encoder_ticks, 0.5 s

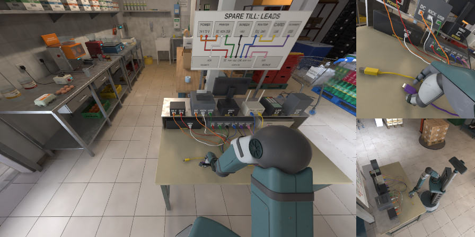R joints -33 33 134 -27 25, 436 276 20, -6 27 -96, 97 22 1, 18, tips 15 24 124, 15 70 125, 6 44 74. Torso joints 657. Base. Head 32 42. Camera 11 218 766, 63 40 -67, 54 -84 0
1674,2429,3569,1737,2335,18,15,24,124,15,70,125,6,44,74,657,0,0,2048,2416,2526

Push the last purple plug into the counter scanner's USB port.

1673,2439,3568,1728,2336,12,16,28,124,15,65,125,6,43,74,657,0,0,2048,2416,2526
